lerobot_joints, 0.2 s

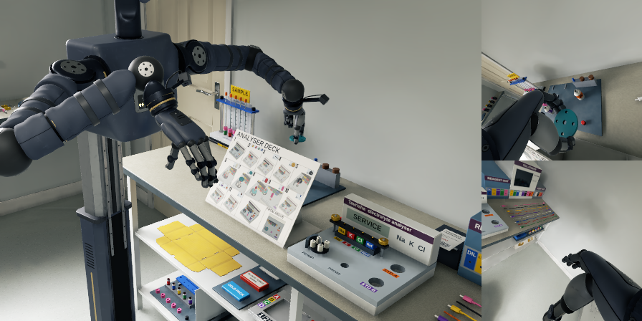R joints 68 61 -46 126 64 -96 53, 487 -257 459, 0 0 -100, 100 0 0, 96, tips 15 -12 123, 21 106 124, 4 106 125, -13 107 122, -28 104 102. L joints 17 83 -30 121 56 -113 143, 342 500 289, 0 1 -100, 37 -93 -1, 52, tips 15 -11 124, 24 -78 126, 6 -78 125, -10 -43 56, -22 -42 51. Torso joints 918. Base. Camera 1116 -1002 894, -52 76 -39, 82 57 3
{"right_j1.pos": 67.8, "right_j2.pos": 61.2, "right_j3.pos": -45.8, "right_j4.pos": 125.9, "right_j5.pos": 63.6, "right_j6.pos": -95.5, "right_j7.pos": 52.9, "right_grip.pos": 100, "right_thumb_x.pos": 15.0, "right_thumb_y.pos": -12.1, "right_thumb_z.pos": 123.0, "right_index_x.pos": 21.1, "right_index_y.pos": 105.7, "right_index_z.pos": 124.2, "right_middle_x.pos": 4.0, "right_middle_y.pos": 106.3, "right_middle_z.pos": 125.3, "right_ring_x.pos": -12.5, "right_ring_y.pos": 106.7, "right_ring_z.pos": 121.6, "right_little_x.pos": -28.1, "right_little_y.pos": 104.4, "right_little_z.pos": 102.2, "left_j1.pos": 17.1, "left_j2.pos": 83.1, "left_j3.pos": -29.8, "left_j4.pos": 120.6, "left_j5.pos": 55.8, "left_j6.pos": -113.3, "left_j7.pos": 142.9, "left_grip.pos": 54, "left_thumb_x.pos": 15.3, "left_thumb_y.pos": -11.3, "left_thumb_z.pos": 124.3, "left_index_x.pos": 23.7, "left_index_y.pos": -78.1, "left_index_z.pos": 125.5, "left_middle_x.pos": 6.3, "left_middle_y.pos": -77.5, "left_middle_z.pos": 125.3, "left_ring_x.pos": -10.1, "left_ring_y.pos": -43.2, "left_ring_z.pos": 55.8, "left_little_x.pos": -21.9, "left_little_y.pos": -41.6, "left_little_z.pos": 50.7, "t1.pos": 918.5, "forward.pos": 0.0, "left.pos": 0.0, "turn_left.pos": 0.0}

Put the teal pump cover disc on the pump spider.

{"right_j1.pos": 68.0, "right_j2.pos": 61.1, "right_j3.pos": -45.7, "right_j4.pos": 125.8, "right_j5.pos": 63.8, "right_j6.pos": -95.7, "right_j7.pos": 52.9, "right_grip.pos": 100, "right_thumb_x.pos": 14.9, "right_thumb_y.pos": -12.0, "right_thumb_z.pos": 123.1, "right_index_x.pos": 21.1, "right_index_y.pos": 105.6, "right_index_z.pos": 124.2, "right_middle_x.pos": 3.9, "right_middle_y.pos": 106.3, "right_middle_z.pos": 125.3, "right_ring_x.pos": -12.6, "right_ring_y.pos": 106.7, "right_ring_z.pos": 121.6, "right_little_x.pos": -28.2, "right_little_y.pos": 104.3, "right_little_z.pos": 102.2, "left_j1.pos": 30.5, "left_j2.pos": 81.5, "left_j3.pos": -40.9, "left_j4.pos": 120.8, "left_j5.pos": 56.3, "left_j6.pos": -115.5, "left_j7.pos": 141.5, "left_grip.pos": 38, "left_thumb_x.pos": 16.2, "left_thumb_y.pos": -26.6, "left_thumb_z.pos": 122.5, "left_index_x.pos": 22.8, "left_index_y.pos": -69.9, "left_index_z.pos": 124.6, "left_middle_x.pos": 6.3, "left_middle_y.pos": -70.6, "left_middle_z.pos": 124.0, "left_ring_x.pos": -10.4, "left_ring_y.pos": -42.6, "left_ring_z.pos": 56.0, "left_little_x.pos": -21.3, "left_little_y.pos": -41.2, "left_little_z.pos": 51.6, "t1.pos": 916.9, "forward.pos": 0.1, "left.pos": 0.0, "turn_left.pos": 0.0}
